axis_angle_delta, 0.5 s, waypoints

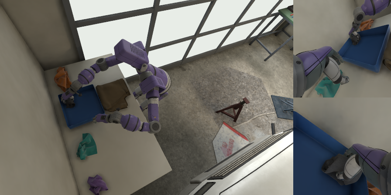R 744 -49 40, 6 0 -100, 99 8 6, 37, tips 15 20 124, 21 72 125, 4 72 126, -13 72 121. L 526 265 164, 15 -8 -99, -85 50 -17, 51, tips 15 -14 124, 21 -80 126, 4 -80 126, -12 -81 122. Base. Camera 530 757 1469, -29 -38 -87, -92 37 15

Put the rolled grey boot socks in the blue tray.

right position: 0.3 0.1 2.0; rotation: 0.08 -1.00 0.00 14.8; gripper: 3.8; thumb: 0.1 0.0 0.1; index: 0.0 0.2 0.0; middle: 0.0 0.1 0.0; ring: 0.0 0.1 0.0
left position: 0.0 0.0 0.0; gripper: 5.2; thumb: 0.0 0.0 0.0; index: 0.0 0.1 0.0; middle: 0.0 0.1 0.0; ring: 0.0 0.1 0.0
base: 0.0 0.0 0.0
